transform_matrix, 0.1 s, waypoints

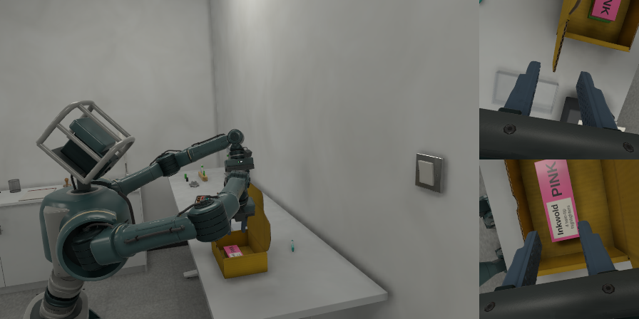R 491 -45 144, 5 39 -92, 100 -10 1, 40. L 597 165 226, -2 -25 -97, -100 10 0, 40. Base. Camera 102 -1186 615, 34 92 -18, 94 -35 -5
right matrix: 0.085 0.995 0.051 0.491 0.915 -0.098 0.392 -0.045 0.395 0.014 -0.919 0.144; gripper: 0.040
left matrix: -0.093 -0.995 -0.021 0.597 -0.962 0.095 -0.254 0.165 0.255 -0.003 -0.967 0.226; gripper: 0.040
base: 0.000 0.000 0.000

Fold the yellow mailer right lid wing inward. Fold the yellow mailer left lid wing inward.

right matrix: 0.087 0.995 0.042 0.488 0.926 -0.096 0.366 -0.108 0.368 0.007 -0.930 0.184
left matrix: -0.092 -0.996 -0.015 0.597 -0.964 0.093 -0.248 0.165 0.248 -0.008 -0.969 0.226
